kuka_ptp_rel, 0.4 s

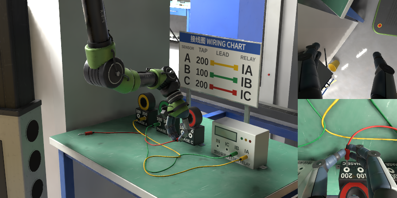R joints 19 3 79 -40 -87 -80, 420 -413 49, 1 -1 -100, 42 91 0, 5, tips 0 -12 144, 12 10 146, -12 10 146. L joints 0 -31 124 0 -109 0, 286 220 137, 40 0 -92, -92 0 -40, 126, tips 0 75 145, 12 -74 147, -12 -74 147. Torso joints 842. Base. Camera -1151 -805 681, 91 30 -28, 31 -95 0

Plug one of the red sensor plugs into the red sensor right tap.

R: PTP_REL {A1 0.78, A2 3.12, A3 -3.62, A4 0.03, A5 0.63, A6 -1.34}
R: GRIP(0.0)
